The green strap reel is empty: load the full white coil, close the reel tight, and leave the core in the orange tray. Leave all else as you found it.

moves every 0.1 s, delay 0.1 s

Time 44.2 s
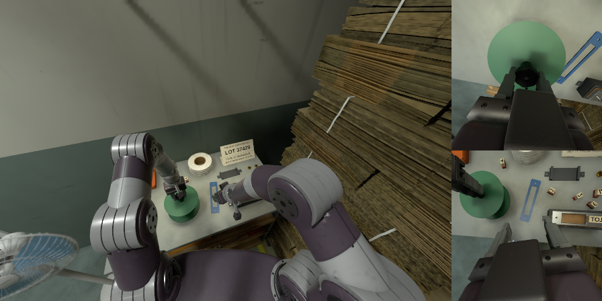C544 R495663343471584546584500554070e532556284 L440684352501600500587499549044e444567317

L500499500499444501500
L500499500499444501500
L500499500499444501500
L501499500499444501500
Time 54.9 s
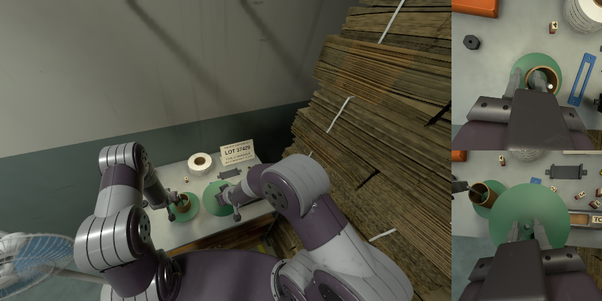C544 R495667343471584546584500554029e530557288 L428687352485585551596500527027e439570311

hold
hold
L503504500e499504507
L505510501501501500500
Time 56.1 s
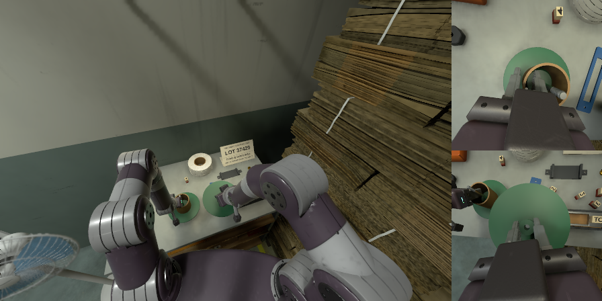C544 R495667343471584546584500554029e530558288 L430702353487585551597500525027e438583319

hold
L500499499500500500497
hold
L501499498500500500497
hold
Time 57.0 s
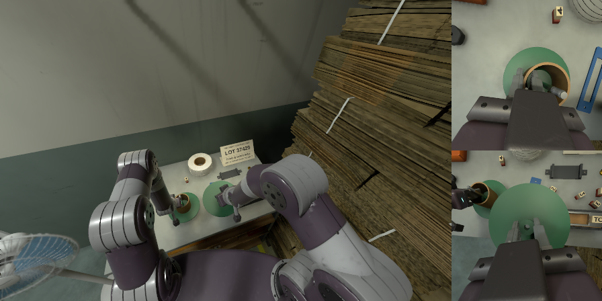C544 R495667343471584546584500554029e530558288 L430702353487585552597500525018e438584319

L500499499500500500497
hold
L500499500500500500497
hold
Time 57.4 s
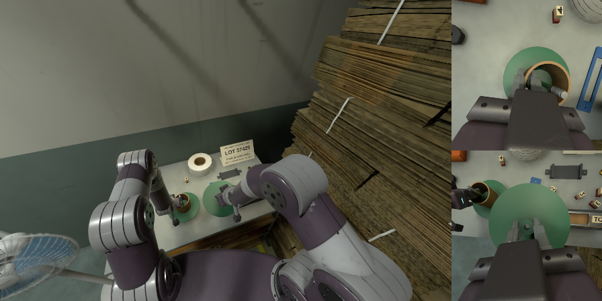C544 R495667343471584546584500554029e529558288 L429702353487585551597499525014e437584319

L500499500500500501497
hold
hold
L500491499
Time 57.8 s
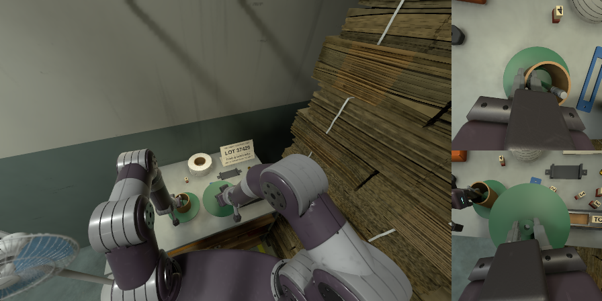C544 R495667343471584546584500554029e529558288 L430702353487585551597500525014e438584319

L500482499
L499467501501499500497
L499456500
L500449499501500500497
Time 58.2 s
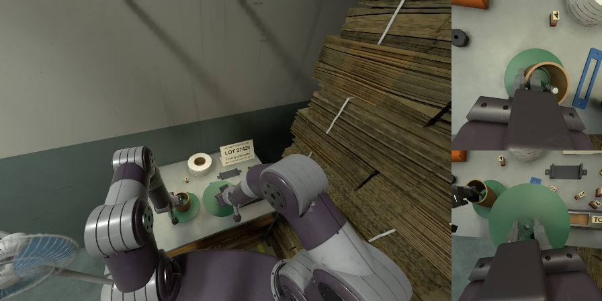C544 R495668343471584546584500554029e529558288 L429695353487585551597499525013e438577316

L499446500
L489448505500497501500
L477456511500494500500
L464473519500492500500
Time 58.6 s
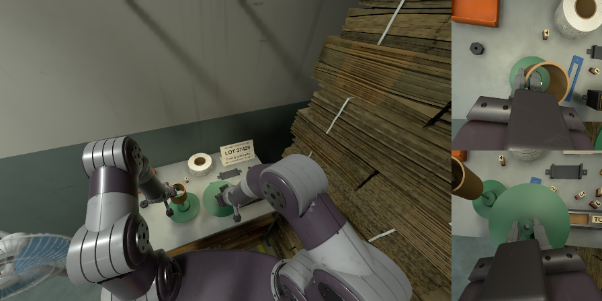C544 R495667343471584546584500554029e529558288 L427673354486585552596500527012e441559303

L454489524500490500500
L450499526500490500500
L449501525500491500500
L450501524500491501500
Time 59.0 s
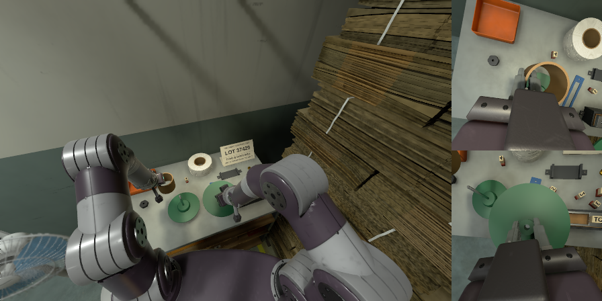C544 R495667343471584546584500554029e530558288 L410667363480585549592499539012e435558303

L450501524500491501500
L450501524500492501500
L449501524501493501500
L449502524501494500500
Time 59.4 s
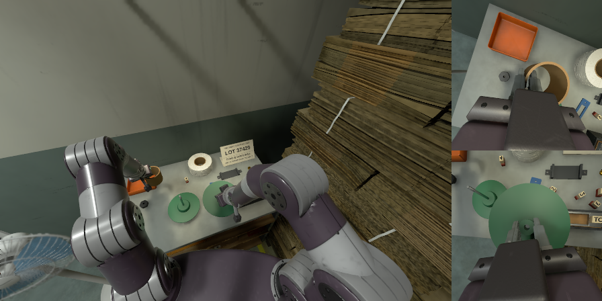C544 R495667343471584546584500554029e530558288 L389668374474585545587500550012e425565309

L449502525501494500500
L450503525501495501500
L452506524501495501500
L456516522501495501500
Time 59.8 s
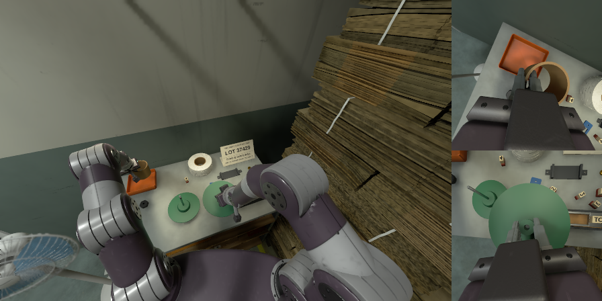C544 R495667343471584546584500554029e530558288 L368670385471585543582499557012e415577315

L463528519501496501500
L475541513
L487549507
L496552502
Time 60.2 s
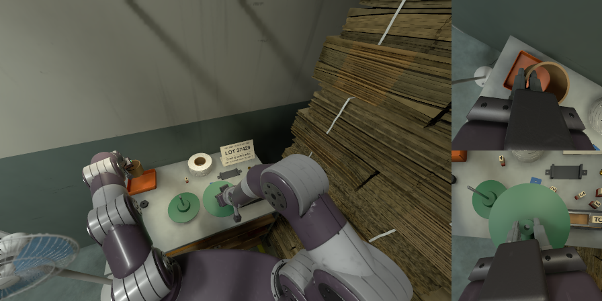C544 R495667343471584546584500554029e530558288 L352681393469585542579499561012e407598320

L500549500
L502541499
L502530499
L502519499
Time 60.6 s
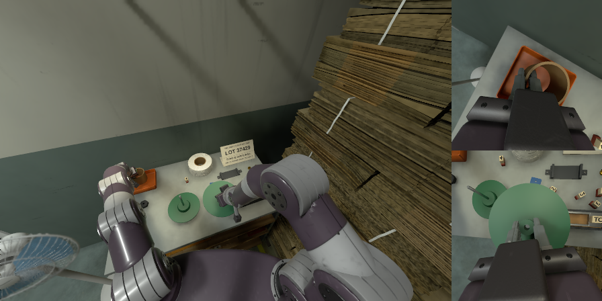C544 R495667343471584546584500554029e530558288 L350701394468585542579499561012e405617322

L502509499
L502504498
hold
hold
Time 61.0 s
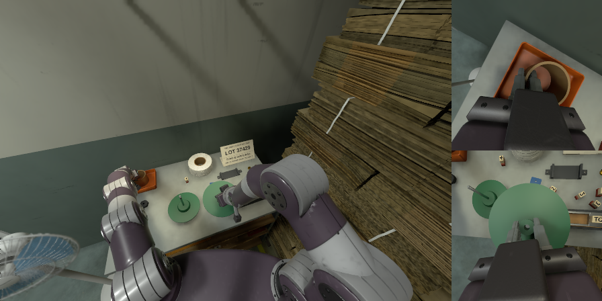C544 R495667343471584546584500554029e530558288 L350706395468585543579499561013e405623322

L501499499500500500500
hold
L501498499
hold
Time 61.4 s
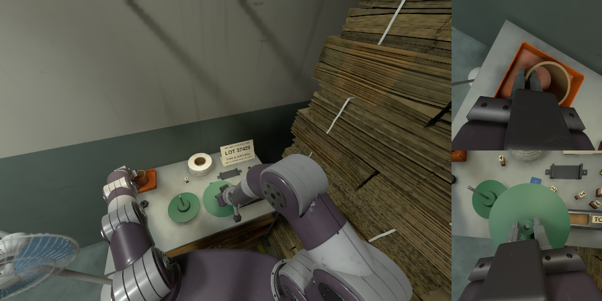C544 R495668343471584546584500554029e530558288 L350706394469585543579499561013e405623321

L501498498500500500500
hold
hold
hold
L501498499500500501514
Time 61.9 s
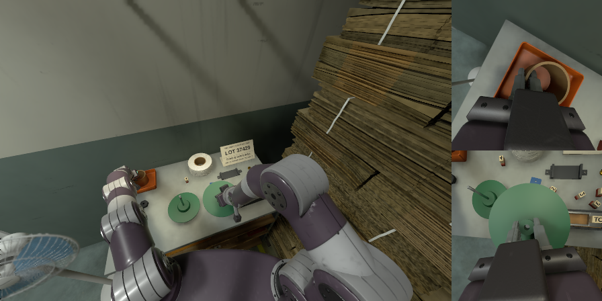C544 R495667343471584546584500554029e530558288 L350706394469585543579498561012e405623321

L501500499
L502502499
L502501499500500501500
hold
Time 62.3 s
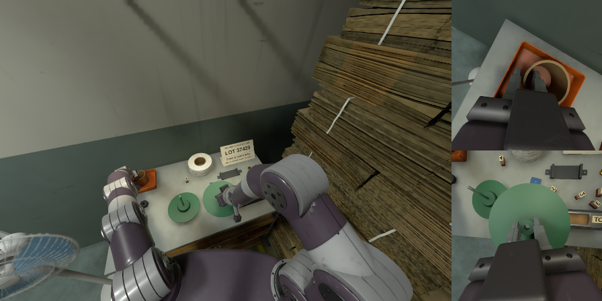C544 R495667343471584546584500554029e530558288 L350707394468585543579499561026e405623321

L502493499
L502485498
L502471499
L504459500500500500506
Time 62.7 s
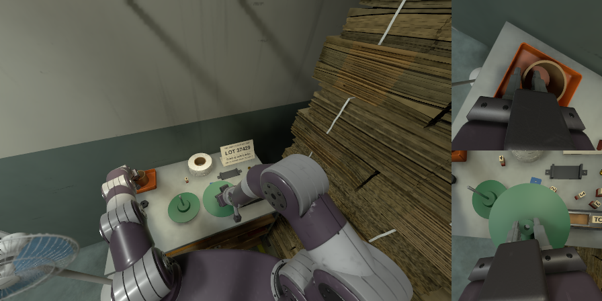C544 R495667343471584546584500554029e530558288 L350703394468584543579499561026e405620322

L516460505499502500500
L534472512499506500506
L548485519500509500500
L554495521500510500506
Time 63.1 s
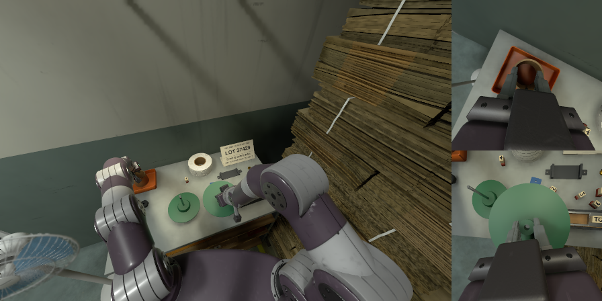C544 R495667343471584546584500554029e530558288 L360690398470585544582500557038e409605323

L556500522500510499500
L555501522500510499506
L555501521500511500500
L555502521500511500506
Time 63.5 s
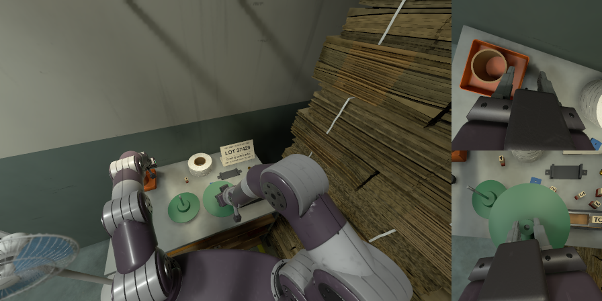C544 R495667343471584546584500554029e530558288 L382690408477585548590500544050e419601328

L555501521500510500500
L555501522500510500506
L555501522500511499500
L555501521500511499506
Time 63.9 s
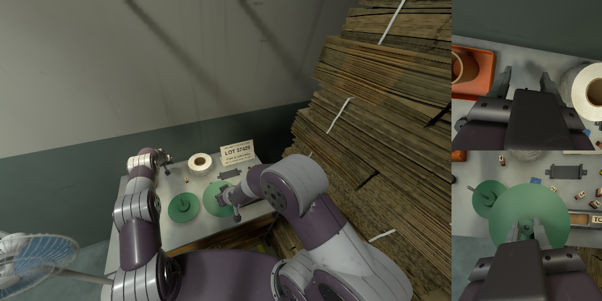C544 R495667343471584546584500554029e530558288 L405691417484585550595500530062e429602333

L554501520501510500500
L553501520501509500503
L546501517500508500500
L536500513500507500500
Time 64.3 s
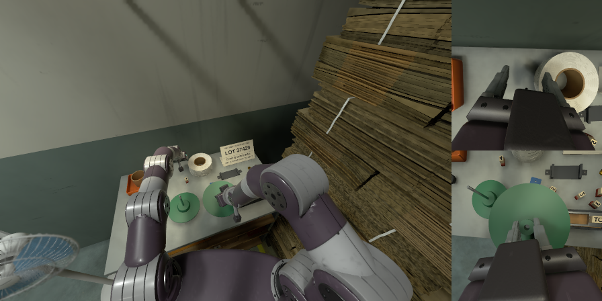C544 R495667343471584546584500554029e530558288 L427692426491585552599500516071e440607336

L524500508501505499500
L513499504501503499500
L506498502
hold
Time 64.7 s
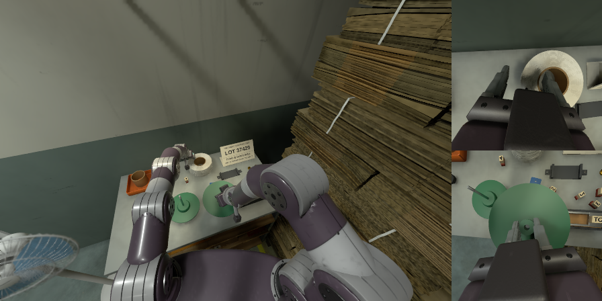C544 R495667343471584546584500554029e530558287 L436693430495585553599500510071e445611338

hold
L501499499
L507499500500501500500
L512499501500502500500
L512499502
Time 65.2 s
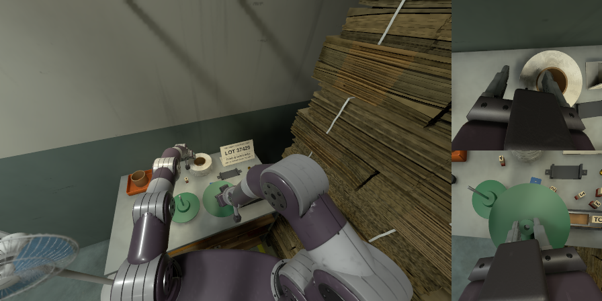C544 R495667343471584546584500554029e530558288 L437693430495585553600500510071e445612338

L509499501500501500500
L505499499500501500500
hold
hold
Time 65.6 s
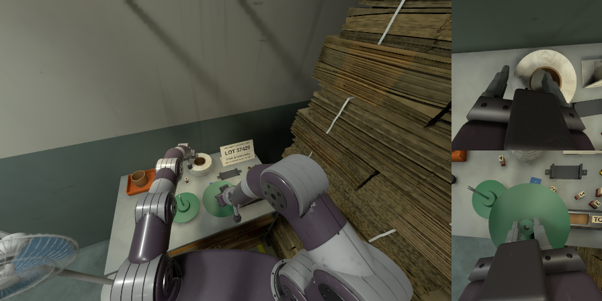C544 R495667343471584546584500554029e530558287 L441693431496585553600500508071e447613338

L500505499
L500513499
L501522498
L501527498
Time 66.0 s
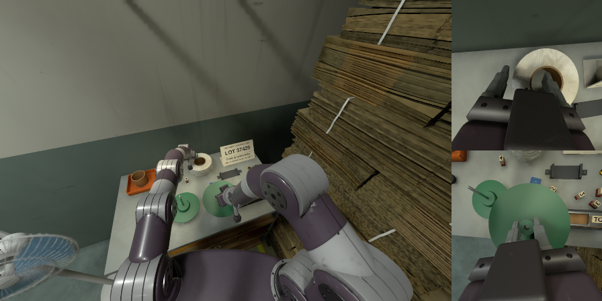C544 R495667343471584546584500554029e530558288 L441696431496585553600500507071e447616339

L501526498
L500519499
L500512498
L500506498
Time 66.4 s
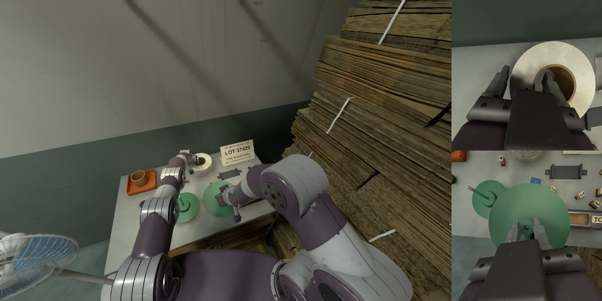C544 R495667343471584546584500554029e530558287 L441707431496585553600500507071e447627338

L501502498
L501499499
hold
L501498498500500500460
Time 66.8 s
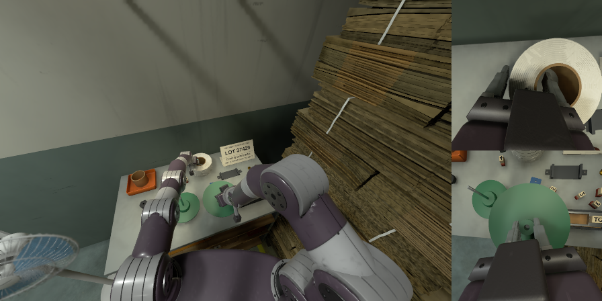C544 R495667343471584546584500554029e530558288 L441709431496585553600500507071e447630337

L501498498500500500460
L501498498500500500460
L500498499501500501490
L500498499501500501490
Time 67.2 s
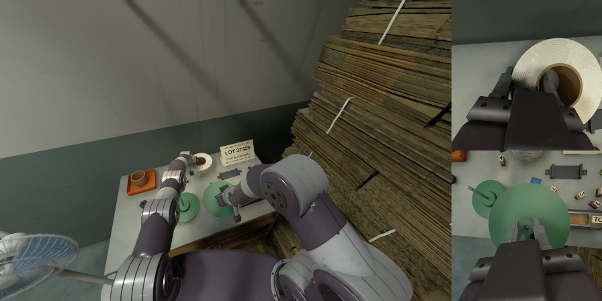C544 R495667343471584546584500554029e530558287 L441709431497585552600499508056e447630337

L500499499501500501490
hold
hold
hold
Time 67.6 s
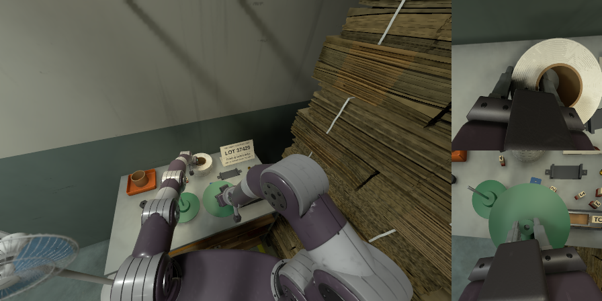C544 R495667343471584546584500554029e530558288 L441709431497585552600499508056e447630337

hold
L501490499
L501480499
L501464500
L500452500501500500490
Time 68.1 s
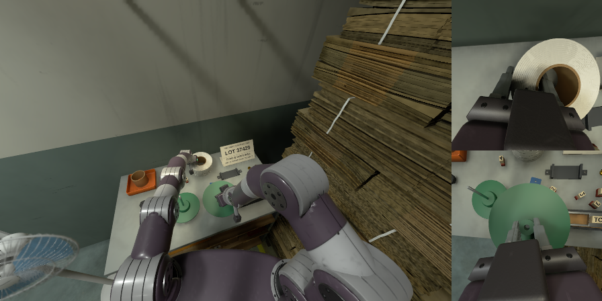C544 R495668343471584546584500554029e530558287 L441704430496585552600500507054e447625338

L500442500501500499490
L500437497501499499490
L499437492
L498440485
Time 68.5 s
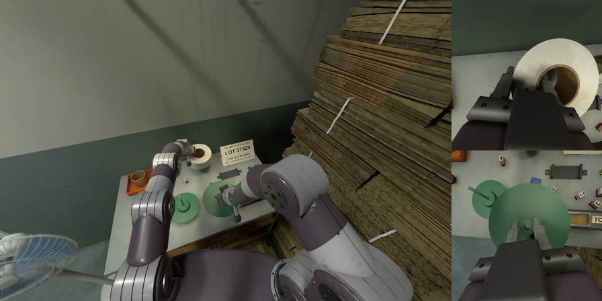C544 R495667342471584546584500554029e530558287 L441682430495585553600501508053e447605337

L495453470500498499500
L492467456500497499500
L491482446499497499500
L490491443499497499500
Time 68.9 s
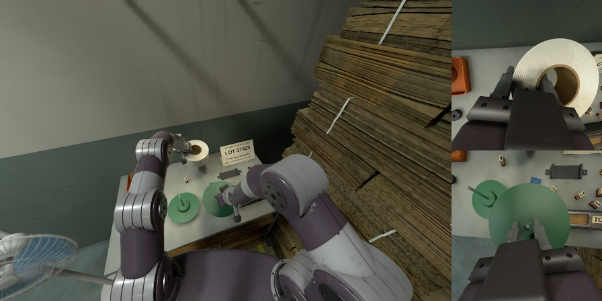C544 R495668343471584546584500554029e530558287 L438666416494584553600501510053e447581329

L489497442499496499500
L489498442499495499500
L490499442499495499500
L490499442499495499500
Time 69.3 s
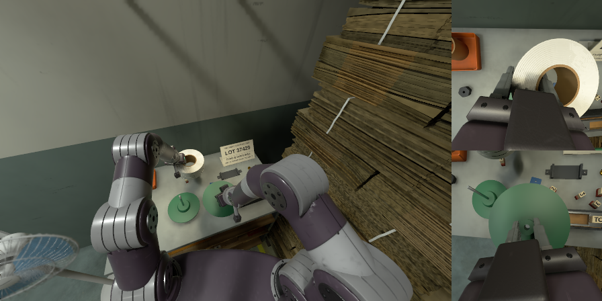C544 R495668343471584546584500554029e530558288 L433666393492585552599500515053e445567317

L490498442499494499500
L491498442499494499500
L491499443499494499500
L491499446499493499500
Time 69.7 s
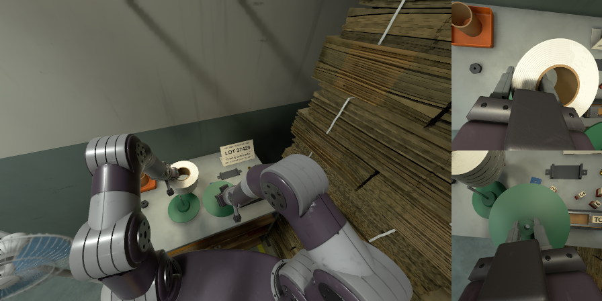C544 R495667343471584546584500554029e530558288 L428667369488586550597500522053e443559305

L493499456499494499500
L495499467500495499500
Re500500499 L498498480500496500500e498495495
L500498489
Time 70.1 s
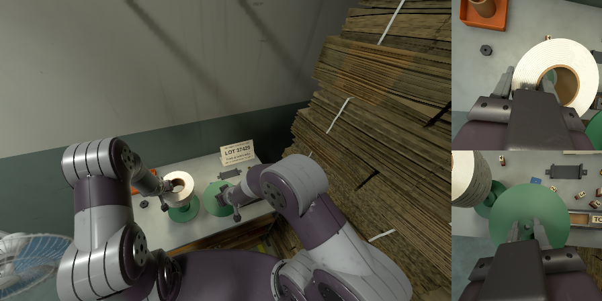C544 R495668343471584546584500554029e530558288 L424667352485586549595500530053e442555297

L501497495500499499500
hold
hold
hold
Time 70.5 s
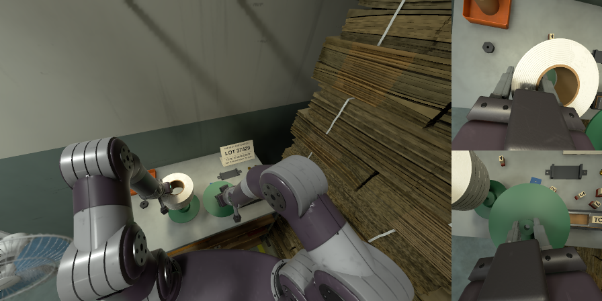C544 R495668343471584546584500554029e530558288 L424668350484586548595501531053e442554296

hold
L502497499501500498500
L503501499
L503508498499500499500
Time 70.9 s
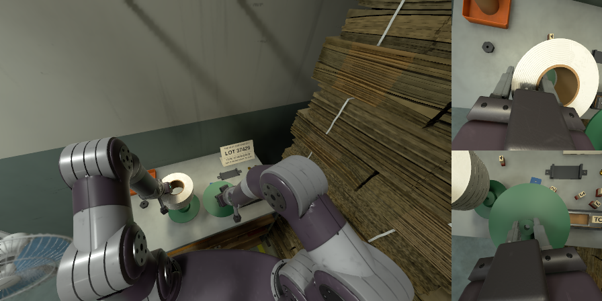C544 R495668343471584546584500554029e530558288 L424668351485586548595500531053e441554296

L504519497498501499500
L505530498497501498500
L505538498496501497500
L505542498
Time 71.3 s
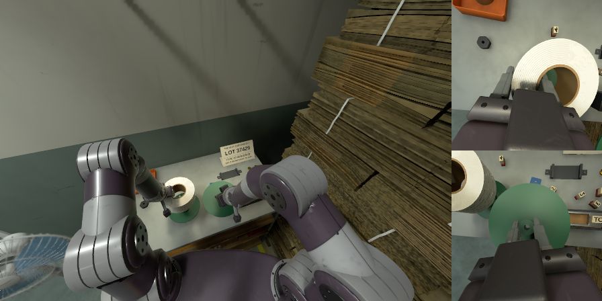C544 R495668343471584546584500554029e530558288 L425679350485588544595501531053e440560303

L504539498
L503534497
L503526497
L502517497
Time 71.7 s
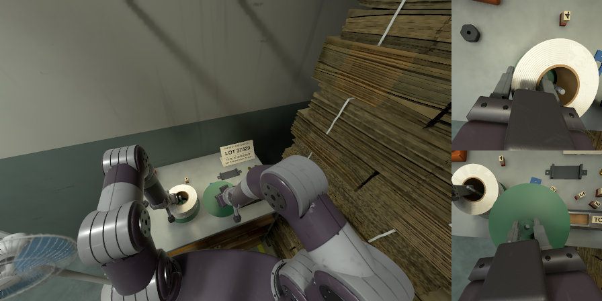C544 R495668343471584546584500554029e530558288 L425696350486589543595500531053e437575313

L502509498
L501505498500500499500
L501503499
L501500499
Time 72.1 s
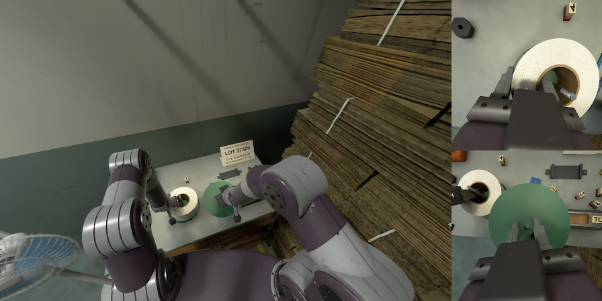C544 R495668343471584546584500554029e530558288 L426701350488589543595499530053e435580316

hold
hold
L500500499500500502510
L500500499500500502507
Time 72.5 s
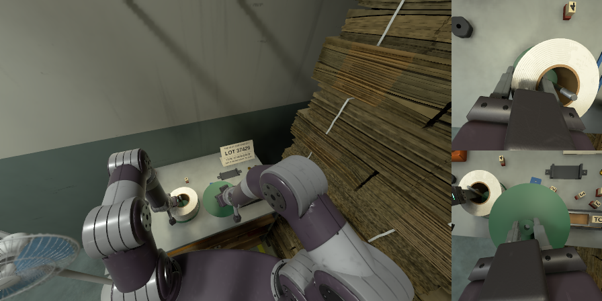C544 R495668343471584546584500554029e530558288 L426701350488589543595498530053e435581316

hold
L501499499
hold
L500498498
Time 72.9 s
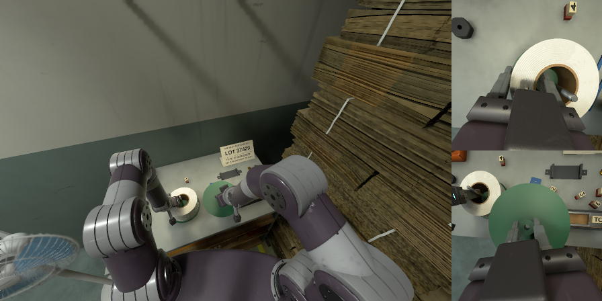C544 R495668343471584546584500554029e530559288 L426701350487589543595500530060e436581317

L500494498
L500488499
L500479499
L500468500
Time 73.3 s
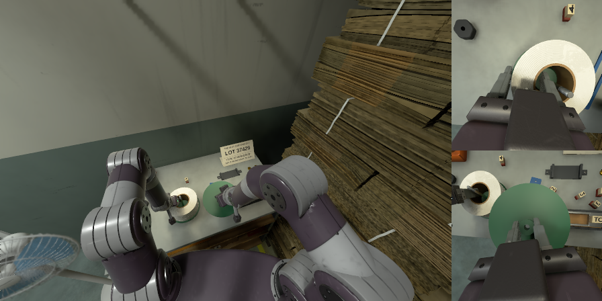C544 R495668343471584546584500554029e530558288 L425698350487589543595500530060e436579316

L491466500497497499500
L476474502493493497500
L463486504490490496503
L456499506489489496500
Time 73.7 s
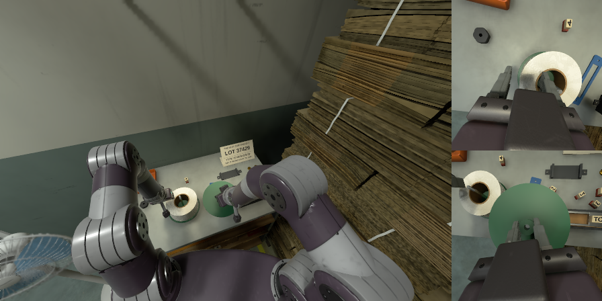C544 R495668343471584546584500554029e529559288 L418686351486592536593500536061e435568310

L453507506488488495500
L452510506488488493500
R497499499 L452512505489488493500
R491499500500498500500 L456517504490487494500
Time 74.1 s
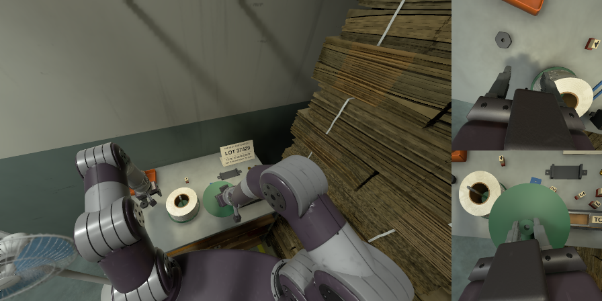C544 R495668343471584546584500554029e530558288 L399690354491598518586499551063e424572312

R481499502499496500500 L460523503491486494500
R470500504499494499500 L465528504492485494500
R460501505499492499500 L471529504494486496500
R454501505499491499500 L478527503496488497500
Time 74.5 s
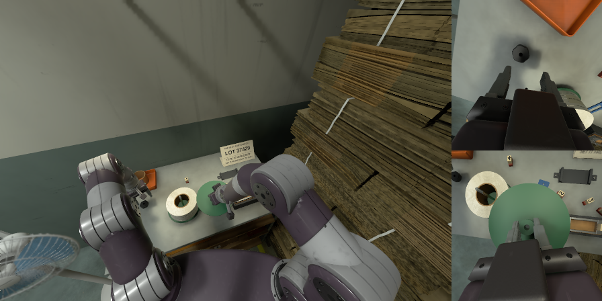C544 R485669345469585543580499559029e526560290 L383700356498600504574499568063e412587317

R451500506499491499500 L486520501497484499500
R450501505499492499500 L495509499499475500500
R449501505499492499500 L500501499500467501500
R449500505499493499500 L501498499500463501500
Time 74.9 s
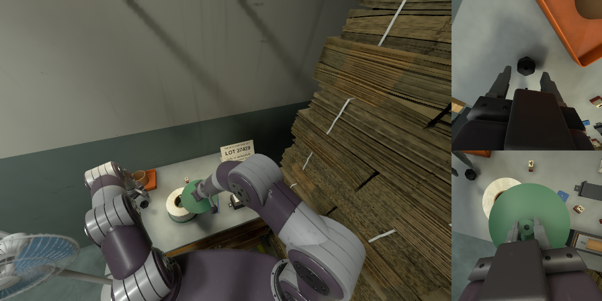C544 R465671348466587536572500569029e516565294 L379707357501600500550500586063e407599318

R451500505499494499500 L501499499500461500500
R454501505499494500500 L501499499500459500500
R463504505499495500500 L501499499500463500500
R477508503500497500500 L501498499500471500500
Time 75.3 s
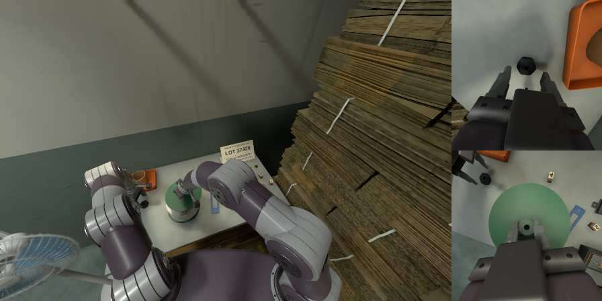C544 R444672351465588531566500575029e505573298 L379707357500600500495500600063e407599319

R489509501 L501498499500481500500
R497507499 L502498498500491501500
R501503499 L502498498500497501500
L501499499500499500500
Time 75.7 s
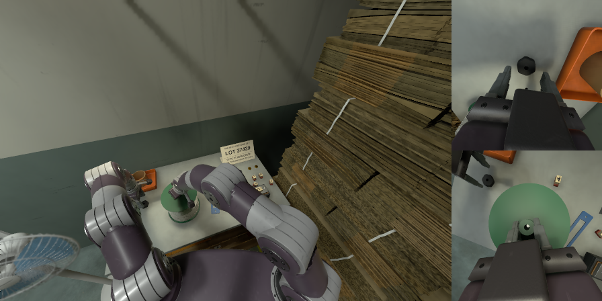C544 R440676352464588530565500576029e500578300 L379707357500600500472500596063e408598318

hold
L501499499
hold
R501499498
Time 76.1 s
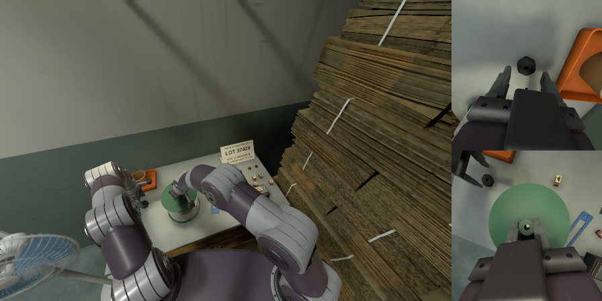C544 R440677352464588530565500576029e500579300 L379707357500600500471500596063e408599318

R502501498
R502503498
R501504499
R501504499
